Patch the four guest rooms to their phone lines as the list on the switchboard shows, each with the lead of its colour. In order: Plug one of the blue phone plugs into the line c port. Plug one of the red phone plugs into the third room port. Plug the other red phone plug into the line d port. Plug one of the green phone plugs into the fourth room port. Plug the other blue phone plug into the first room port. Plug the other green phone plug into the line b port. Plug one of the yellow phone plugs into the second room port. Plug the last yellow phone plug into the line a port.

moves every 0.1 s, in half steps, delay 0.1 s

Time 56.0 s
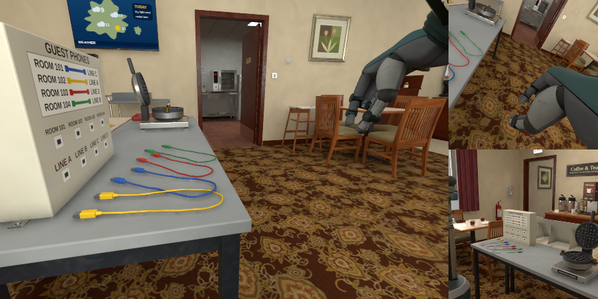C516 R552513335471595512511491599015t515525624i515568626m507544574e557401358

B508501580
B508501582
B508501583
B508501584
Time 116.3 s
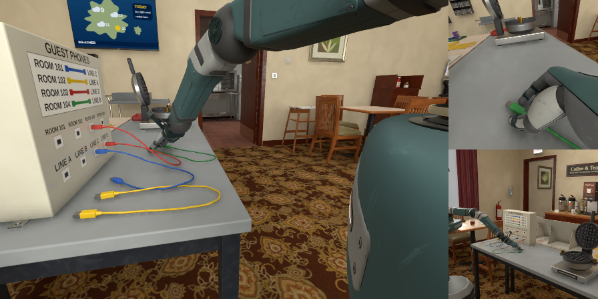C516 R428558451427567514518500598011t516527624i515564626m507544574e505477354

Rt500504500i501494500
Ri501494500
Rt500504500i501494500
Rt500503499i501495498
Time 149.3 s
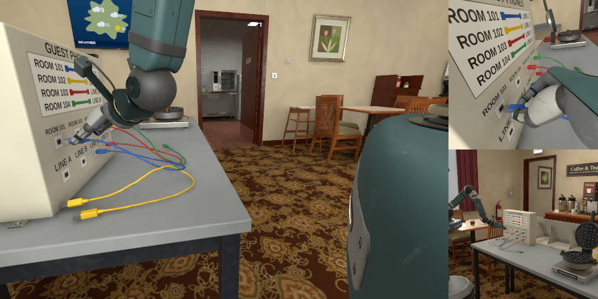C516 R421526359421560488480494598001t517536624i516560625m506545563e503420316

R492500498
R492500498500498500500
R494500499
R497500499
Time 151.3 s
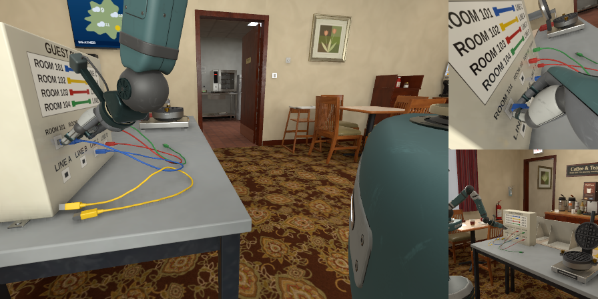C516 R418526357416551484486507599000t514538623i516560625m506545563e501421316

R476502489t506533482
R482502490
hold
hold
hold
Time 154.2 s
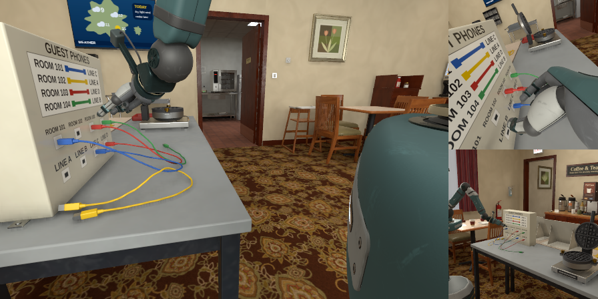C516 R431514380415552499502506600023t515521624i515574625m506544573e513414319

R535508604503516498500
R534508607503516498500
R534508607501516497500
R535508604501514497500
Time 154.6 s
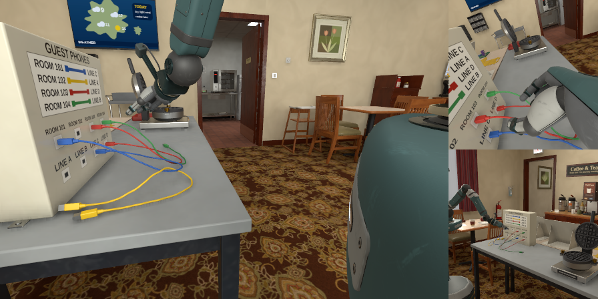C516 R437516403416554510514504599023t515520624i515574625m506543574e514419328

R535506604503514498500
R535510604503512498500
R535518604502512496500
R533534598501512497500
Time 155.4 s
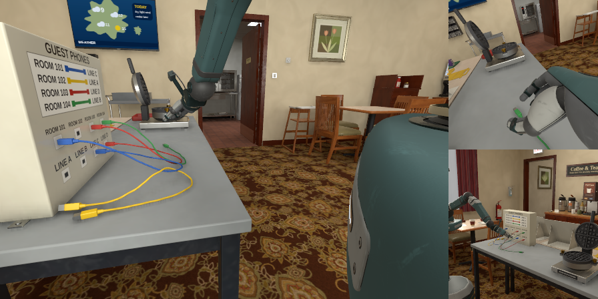C516 R450528445421557525531501595023t515520624i515574625m506543574e515440348

R519582555502506499500
R516566542502504499500
R513546530
R508524516
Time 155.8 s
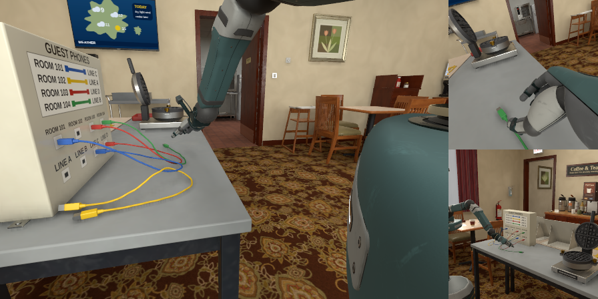C516 R453545456423557528534500594023t515520624i515574625m506543574e515457356

R503508505500500500500
hold
R502500499500500500500
R497500502
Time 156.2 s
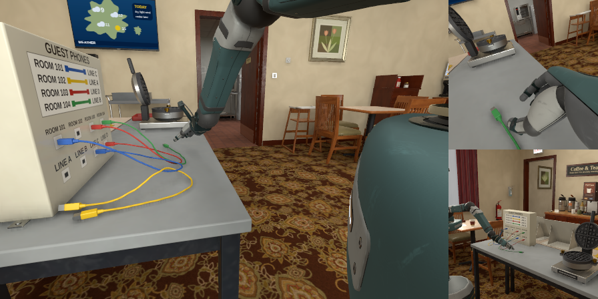C516 R454548458423557529535500594023t515520624i515574625m506543574e515461358

R477502513500498500500
R455504522500496500500
R440510529500494500500
R442514531500494500500
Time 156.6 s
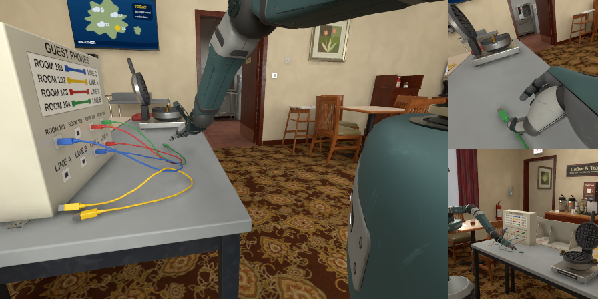C516 R447549461423558527533500594023t515520624i515574625m506543574e513466358

R455526522
R473538513
R487538506
R494528502
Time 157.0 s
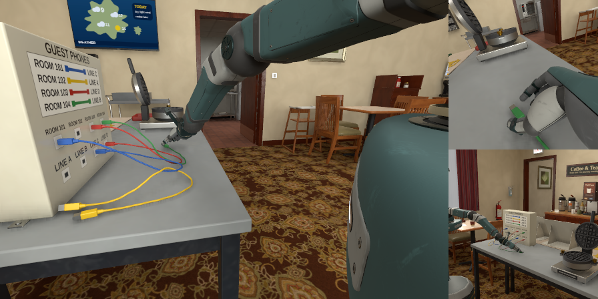C516 R439556465422558525531500595023t515520624i515574625m506543574e511483358

R498514501
R500504500500500500500
hold
hold
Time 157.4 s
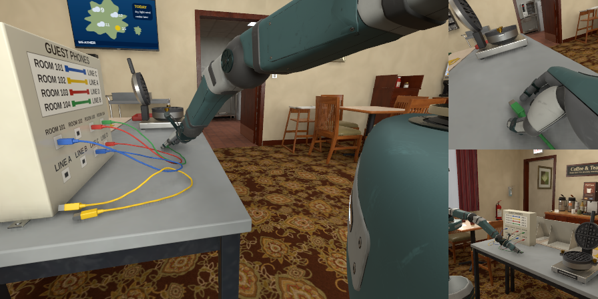C516 R438558466422557525530500595023t515520624i515574625m506543574e510488357

R501502502
Rt500505500i500495500
hold
Ri500495500
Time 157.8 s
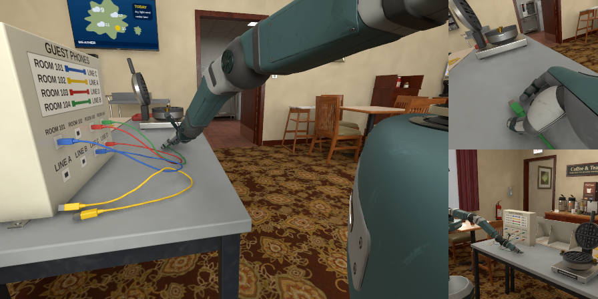C516 R438558466422558525530500595020t515522624i515572626m506543574e510489357

Rt500504500i500495500
Ri500495500
Rt500504500i500494500
Rt499504500i500494500
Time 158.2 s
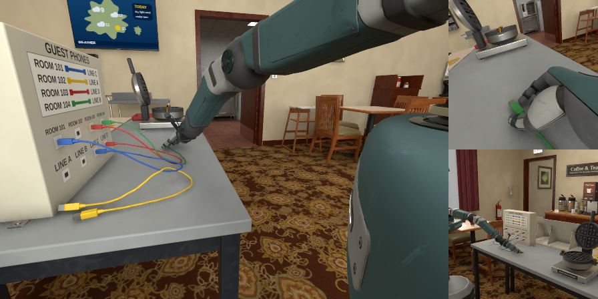C516 R438558466422557525530500595013t516527624i516566626m506543574e511489357

Rt499504500i500494500
Rt499504500i500494500
Rt499504500i500493500
Rt499501500i500497499
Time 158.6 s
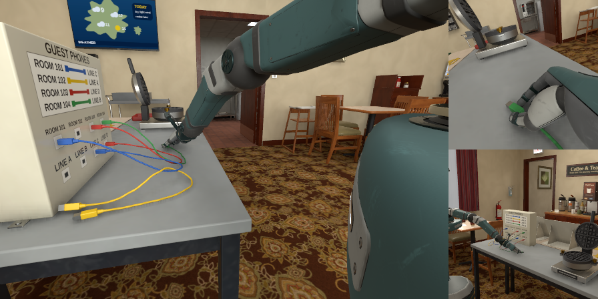C516 R438558466422557525530500595006t516530625i516560626m506544574e511489357

R500502500t501510497i502489496m500500499
Rt502519493i504482492m500500497
Rt501520493i503482493
Rt500511497i501490496m500500497
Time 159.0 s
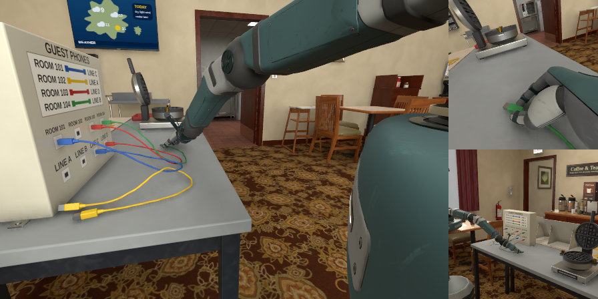C516 R438558466422558525530500595002t516533624i518557625m506544572e511489357

Rt500509497m500500497
Rm500500497
Rm500500497
hold
R500496500m500500497
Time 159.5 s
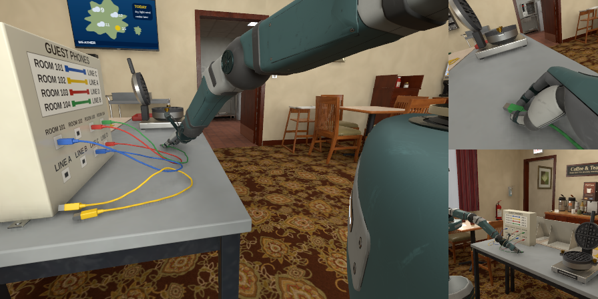C516 R438558466422558525530500595003t516533624i516557625m506544568e511489357

R501470494
R503440491
R506422487t502511497i502489496m500500497
R505422482t502510497i502490496
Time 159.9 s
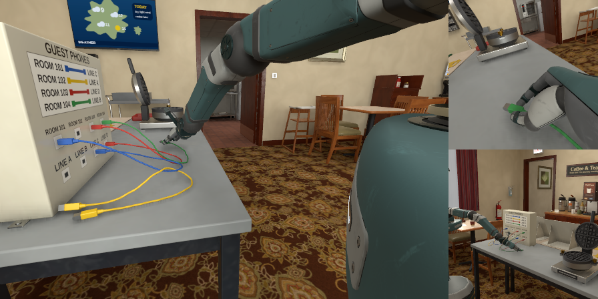C516 R438552465422557525530500595003t515533624i516557625m506544566e510480358

R504422476500498500500m500501498
R504424469t502511497i502489496m500501499
R503436450500496500500t502514496i502486495
R504452430499494498500t502516495i502484494
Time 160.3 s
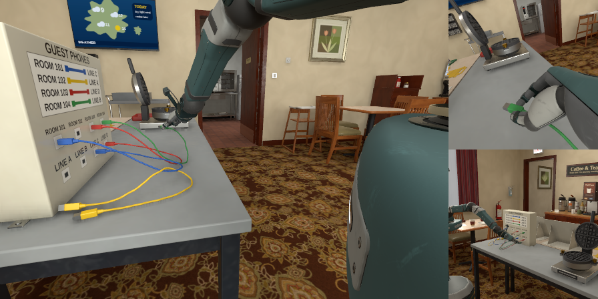C516 R440535460422557525530500595003t515533624i517557625m506545563e511460355

R503470414499494498500t503518494i503481492
R502484405500492500500t503520493i503479491
R503492402500492500500t504522491i503477489
R502492401499492498500i499477488
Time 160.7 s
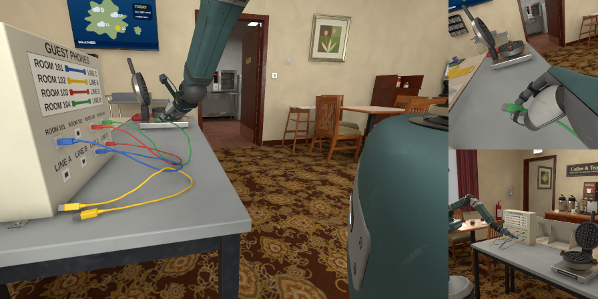C516 R441528443421557522526500597001t515534623i521557625m506545563e512442348

R502492401499492498500t507522491i499476488
R502494401500490500500t508523491i503476489
R499496400500490500500
R496498402499490498500
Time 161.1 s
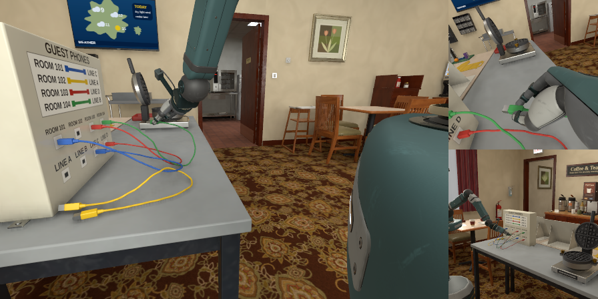C516 R443526421420558517520499598001t514534623i517557625m506545563e513430339

R490506404499488498500
R483516408500488500500
R473526415500486500500
R464534423500486500500t503521492i504479491
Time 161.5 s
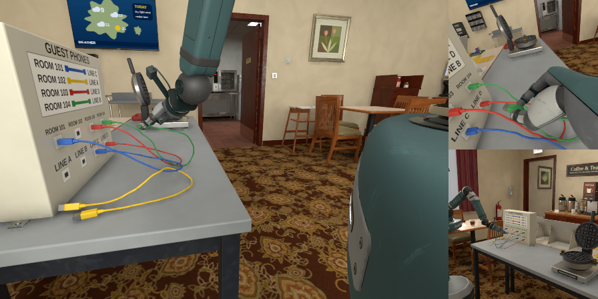C516 R442527401419558510512499599002t517534624i516557625m506545563e512424332

R459540431500486500500t502513496i502486495
R456544440499486498500t502510497i502490496
R453544454500488500500i502489496
R451542462500490500500
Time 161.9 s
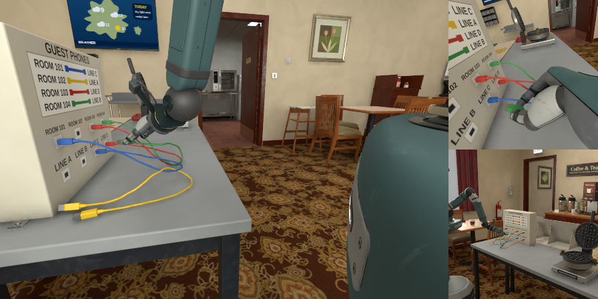C516 R434535386419558502502499600002t517533624i516557625m506545563e505428330

R453536471500490500500
R454528480500492500500
R458518487498494501500
R466512491498496501500
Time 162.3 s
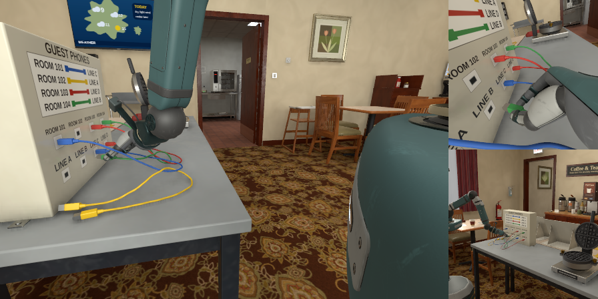C516 R424543379419558496495499600003t517533624i516557625m506545563e497435330

R480506494500496500500
hold
hold
hold
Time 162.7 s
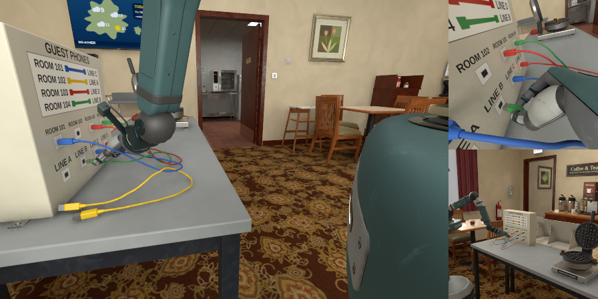C516 R419545378419558494492499600003t517533624i516557625m506545563e495437329

R496498505506498498500
R493498507511494495500
R492500505511494495500
R492500503509494496500
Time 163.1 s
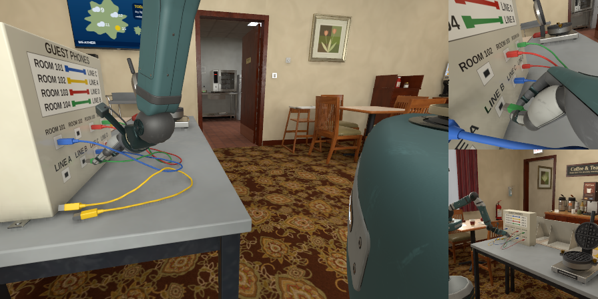C516 R418545379420560495489494599003t517533624i516557625m506545563e495438329

R493498500
R493498500
R492500498
R492500498500498500500
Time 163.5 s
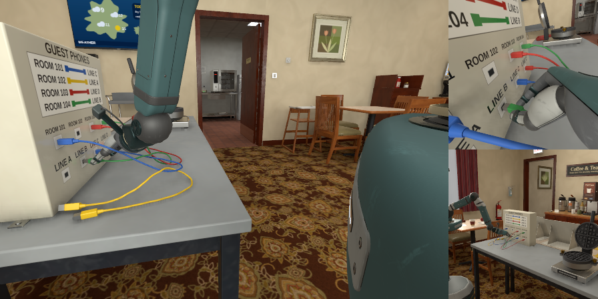C516 R416545379421561495487491599003t517533624i516557625m506545563e494439329

R494500499
R497500499
R497500499497502502500
R497500502492504505500
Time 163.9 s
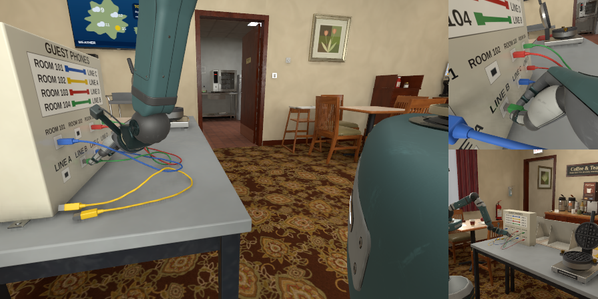C516 R415545379421561495487492599003t517533624i516557625m506545563e494439329

R497502502488506508500t501511497i502487496
R498502504485508510500t502514496i503485494
R496502505484510513500t503517495i503482493
R496502505483512514500t503519493i503480491
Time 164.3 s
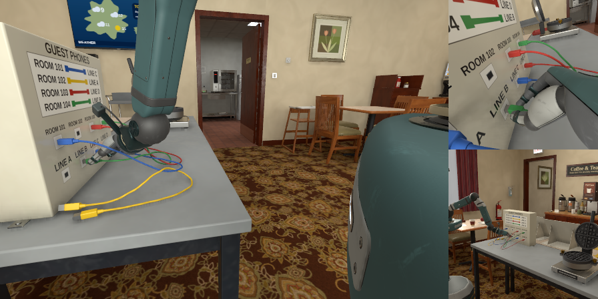C516 R415545379417556494493500600002t516533624i517557625m506545563e494439329

R496502505t504522492i503478490
Rt506524491i504476489
R498500504498502501500
hold
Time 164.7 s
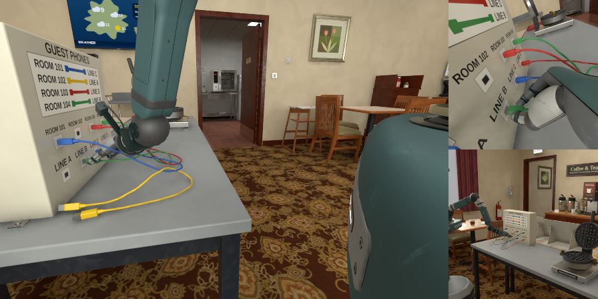C516 R414545380414551494496506600002t514534624i516556625m506545563e493440330

hold
R493498500501500502500t507528488i505473486
R486498497501498502500t508534484i507468482
R482498498500498500500t508535483i507467481
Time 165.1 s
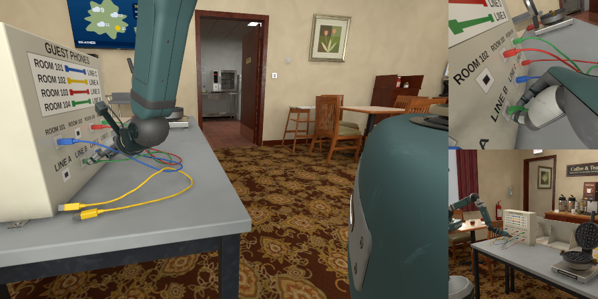C516 R414545379414551493496507600001t514534623i516556625m506545563e493441330

R479500497500498500500t509534483i507466480
R476500496500496500500
R475500495
R477500494t507532484i508464479
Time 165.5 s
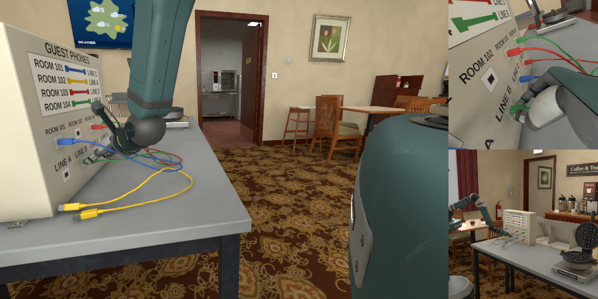C516 R412545379414551492495507600000t512537622i516558626m507545563e493441329

hold
hold
R483502497
Rt509528487i508464480
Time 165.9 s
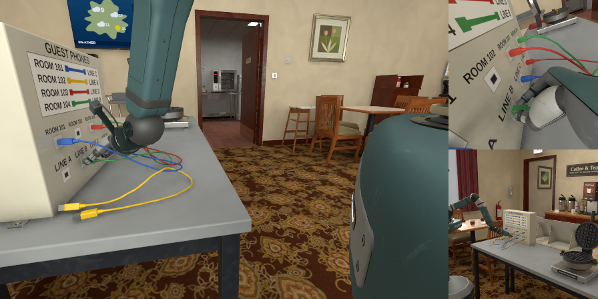C516 R411545379414551492495507600000t510538622i516559626m507545563e492441329

R493502500t508526489i507467483
R502502503501500502500t506519493i505475489
R504502502501502502500t502507498i502491497
R501502502500500500500t500500499i500501500
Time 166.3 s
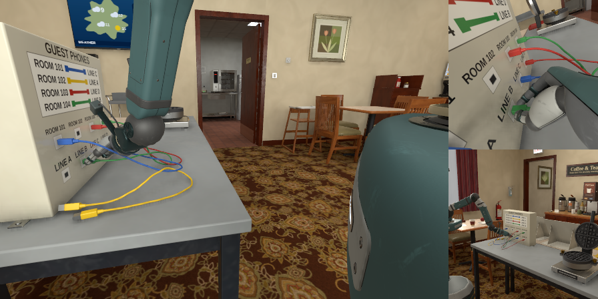C516 R412545379414551493495507600000t510537622i516559626m507545563e492441329

Rt500498500i500503500
R501502502t499496500i499505500
Rt502492501i499506499m500498503
Rt504491502m500497505
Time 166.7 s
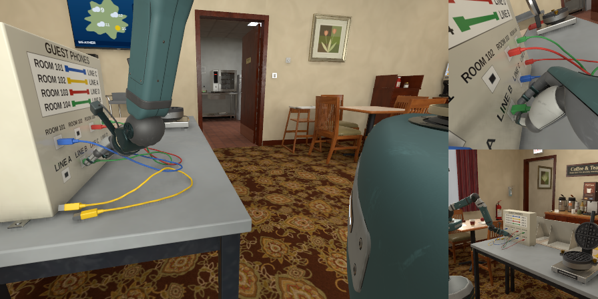C516 R412545379414551493496507600005t510534622i515563626m507545563e492441329

Rt504495502i500502500m500500506
Rt503499501m500500504
Ri500499500m500500503
R499500498m500500502
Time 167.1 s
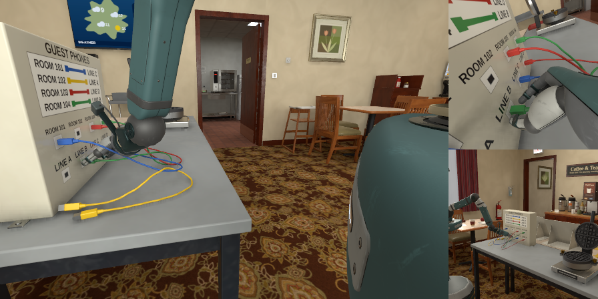C516 R412545379414551493496507600011t515528624i515566626m507543570e493441329

Rm500500502
Rm500500502
R503494501m500500502
R521472503500502500500m500500502
R540444503500504500500m500500502
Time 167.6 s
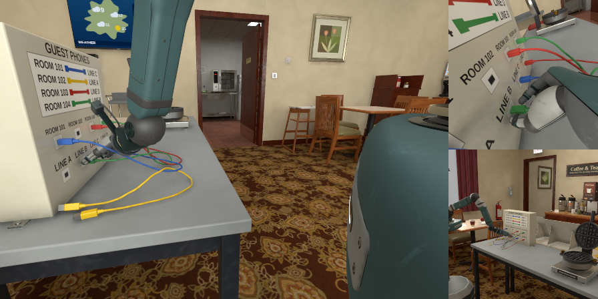C516 R412544379414551493496507600011t515528624i515566625m507543572e493441329

R547422495500504500500
R542412484502502499500t500499500i500501500m499501502
R539416465503498498500
R539426446502494496500t500498501i500502500
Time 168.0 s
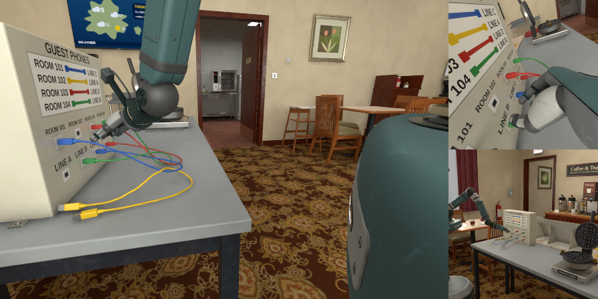C516 R422527377414551495498506600012t515528624i515567625m506543574e502426325

R545450430504492495500i500501500
R552476418504490495500
R551504414504490495500
R548528416505488497500
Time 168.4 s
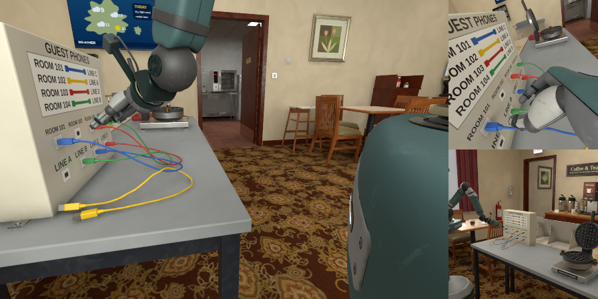C516 R433518362416554492493503600015t515526625i515568625m506544574e511413315

R539558432505490497500
R528584448502492496500
R517592465501494497500
R514588474
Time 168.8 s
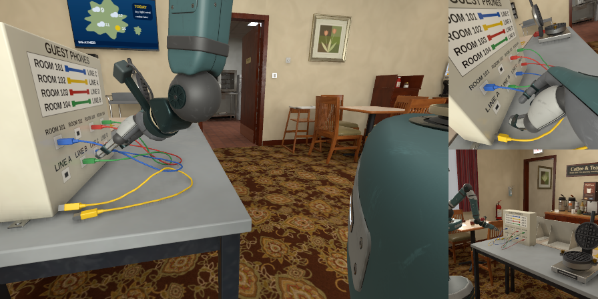C516 R441532349419557488486501599015t515526625i515568625m506544574e506417316

R511572481500498500500
R507552486502498499500
R504526492
R501508497500500500500
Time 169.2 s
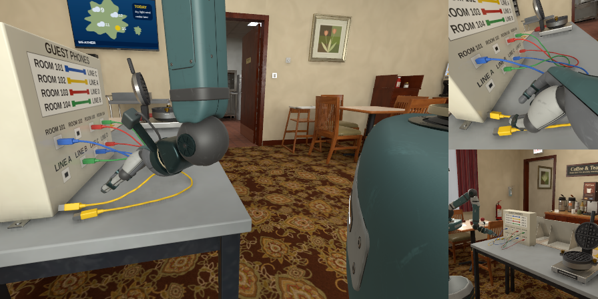C516 R443546345419557487484500599015t515526625i515568625m506544574e496430321

R500500500
hold
R497500499
R477506494500496500500
R456510488500492500500
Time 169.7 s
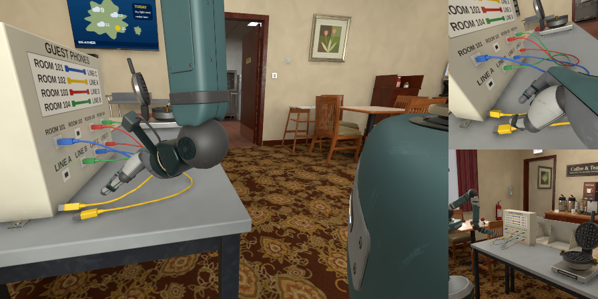C516 R443546345419557487484500599015t515526625i515568625m506544574e495431322

R445512486500490500500
R444512484500490500500
R450516485500492500500
R456516488500494500500
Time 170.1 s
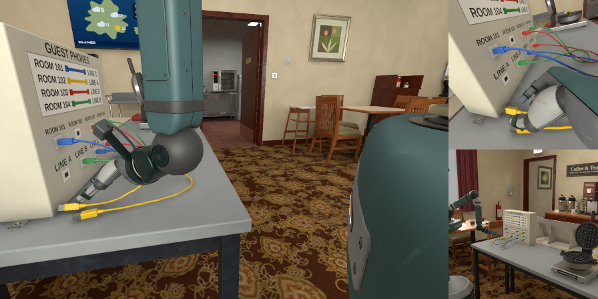C516 R431549341420557481477500597015t515526625i515568625m506544574e491434319

R468518492500496500500
R480516494500496500500
R489510498
hold
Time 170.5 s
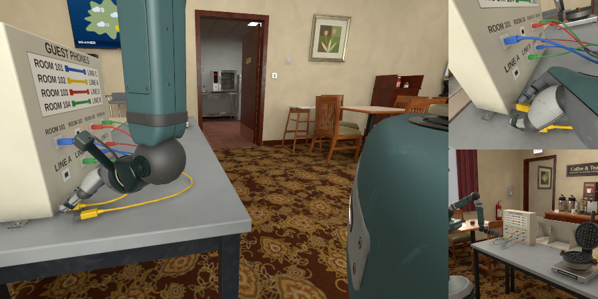C516 R425553340421557479474500597015t515526625i515568625m506544574e487438318

hold
hold
R501502497
R501504494
R501506497
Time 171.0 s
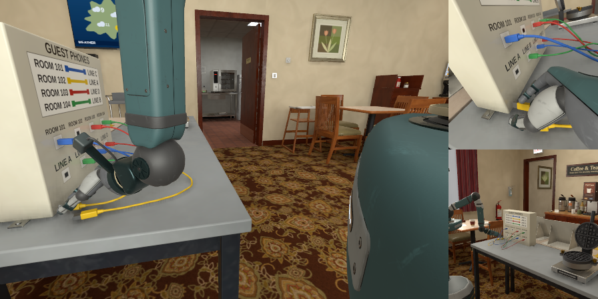C516 R425553339421557478474500596015t515526625i515568625m506544574e487439318

R498506501
R499504506
R501504509500502500500
R502504511
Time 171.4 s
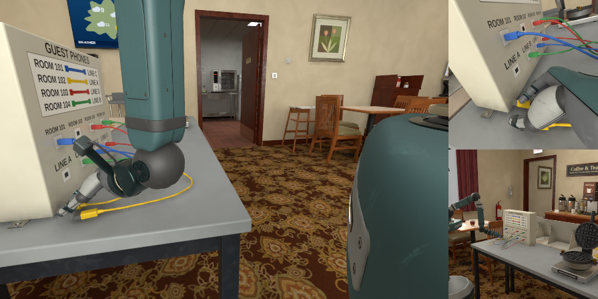C516 R424554339421557479474500596015t515526625i515568625m506544574e486440318

R502504511500502500500
R502504511
R502504511500502500500
R500502507
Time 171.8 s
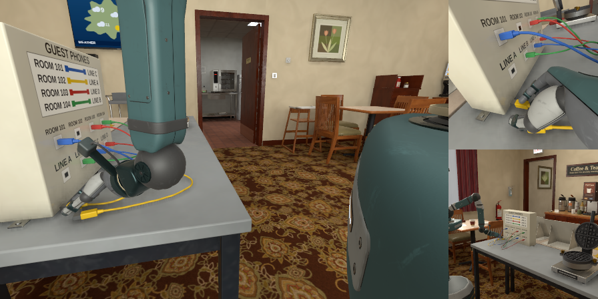C516 R425555342421557480475500597014t515526625i515568625m506544574e486441319

hold
hold
R500496500
R499492503i499501500
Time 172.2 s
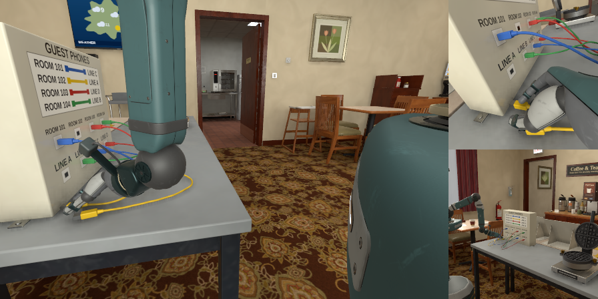C516 R425555343420557480476500597014t515526625i516567625m506544574e486441320

R498494508500502500500
R497498514
R495502518500502500500
R497504517500502500500
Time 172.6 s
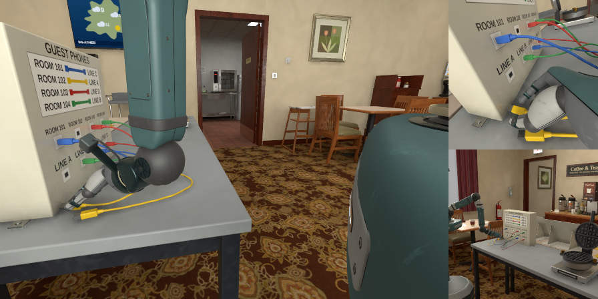C516 R424554345420557481477500597015t514526625i515568625m506544575e487440320

R499510513500502500500
R498516508
R499516506
R501512502
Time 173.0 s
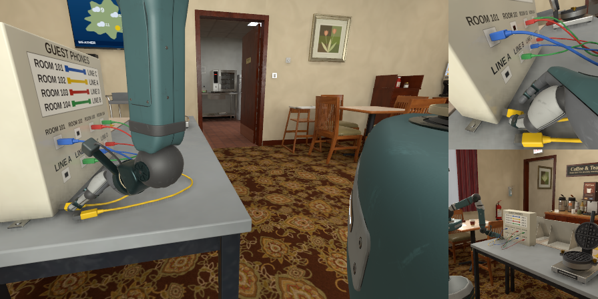C516 R423557347420557482478500598015t515526625i515568625m506544575e487442321

R501506502
hold
Rt500500499
hold
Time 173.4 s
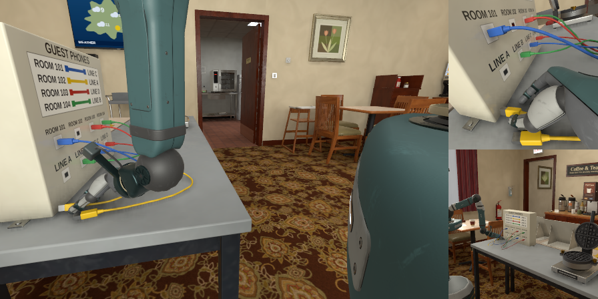C516 R424558347420557482478500598015t515526625i515568625m506544575e486444322

R500500500t500501499i500498500
R499500496t500501500
R502498492t500504500i500495500
R500498493i500495500
